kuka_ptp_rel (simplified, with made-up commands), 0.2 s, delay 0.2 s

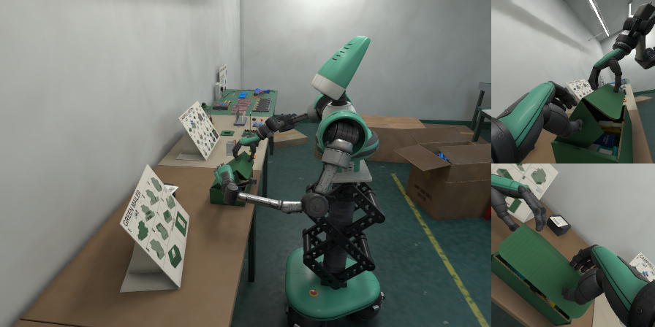R joints 66 28 -69 122 22 -91 67, 470 24 170, 21 4 -98, 96 18 21, 47, tips 15 15 124, 21 78 125, 4 77 126, -12 78 122, -28 79 109. L joints 22 26 3 85 113 -76 -57, 509 176 153, 6 -83 -55, -45 47 -76, 31, tips 15 -23 125, 21 -69 125, 4 -70 125, -13 -70 121, -28 -72 109. Torso joints 257. Base. Camera 249 1503 824, 13 -90 -41, -99 -14 0

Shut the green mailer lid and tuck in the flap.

R: PTP_REL {A1 -1.25, A2 1.55, A3 -3.79, A4 0.59, A5 -7.09, A6 3.42, A7 3.38}
R: GRIP(44.3)
L: PTP_REL {A1 1.68, A2 1.94, A3 0.20, A4 -1.63, A5 0.75, A6 -2.33, A7 1.60}
L: GRIP(29.6)
